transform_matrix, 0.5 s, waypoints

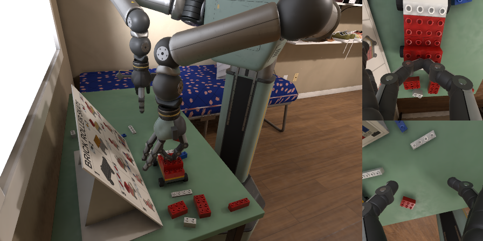R 383 -251 134, 1 -1 -100, -71 -71 0, 75, tips 0 -47 145, 23 98 134, 0 46 146, -23 102 129. L 525 31 99, -6 4 -100, -83 56 8, 0, tips 0 8 144, 23 -82 143, 0 -3 146, -23 -87 141. Base. Camera 927 355 530, -70 -51 -50, -62 79 5
right matrix: 0.705 -0.709 0.009 0.383 -0.709 -0.705 -0.006 -0.251 0.011 -0.002 -1.000 0.134; gripper: 0.075; thumb: 0.000 -0.047 0.145; index: 0.023 0.098 0.134; middle: 0.000 0.046 0.146; ring: -0.023 0.102 0.129
left matrix: -0.557 -0.828 -0.064 0.525 -0.830 0.556 0.040 0.031 0.003 0.075 -0.997 0.099; gripper: 0.000; thumb: 0.000 0.008 0.144; index: 0.023 -0.082 0.143; middle: 0.000 -0.003 0.146; ring: -0.023 -0.087 0.141
base: 0.000 0.000 0.000

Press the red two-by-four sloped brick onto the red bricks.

right thumb: 0.000 -0.048 0.145; index: 0.023 0.102 0.129
left matrix: -0.557 -0.828 -0.065 0.525 -0.830 0.556 0.039 0.031 0.003 0.076 -0.997 0.111; thumb: 0.000 0.009 0.143; index: 0.023 -0.083 0.142; middle: 0.000 -0.001 0.144; ring: -0.023 -0.092 0.138
